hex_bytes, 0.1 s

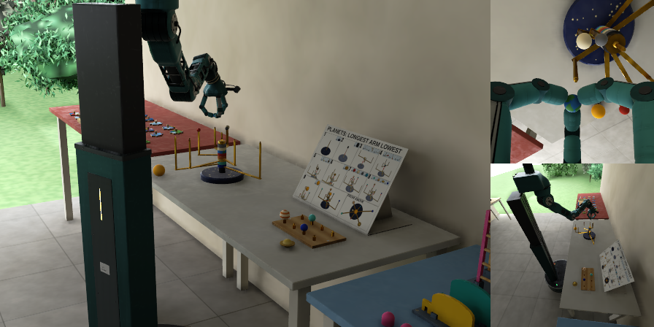R -120 534 2517, 0 100 0, -64 0 -77, 13, tips 0 -15 136, 13 8 136, -13 8 136. Base. Camera 769, 0 28 96, 100 0 0

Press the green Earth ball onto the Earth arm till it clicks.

80881482C800800800FFF8008008008008008008008008007FC800801
